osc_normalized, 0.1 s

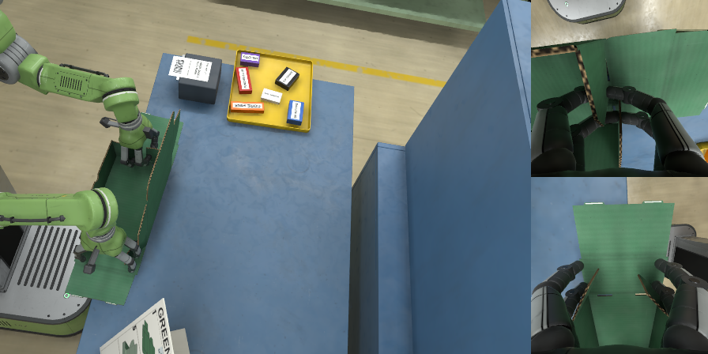R 379 -188 860, -1 0 -100, -100 7 1, 100, tips 18 -58 147, 18 58 147, -18 58 147, -18 -58 147. L 393 118 839, 18 -1 -98, 20 98 2, 0, tips 19 -11 131, 18 -24 133, -18 -6 130, -18 8 128. Base. Camera 641 -627 2064, 6 52 -85, 99 11 13

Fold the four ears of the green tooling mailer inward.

[-0.003, 0.028, 0.006, 0.000, 0.000, 0.000, -0.35, 0.000, 0.022, 0.001, 0.000, -0.017, 0.000, 0.000, -0.021, -0.001, 0.000, 0.026, -0.001, 0.000, 0.000, 0.000, 0.000, 0.000, 0.000, 1.00, 0.000, 0.000, 0.000, 0.000, 0.000, 0.000, 0.000, 0.000, 0.000, 0.000, 0.000, 0.000, 0.000, 0.000, 0.000]
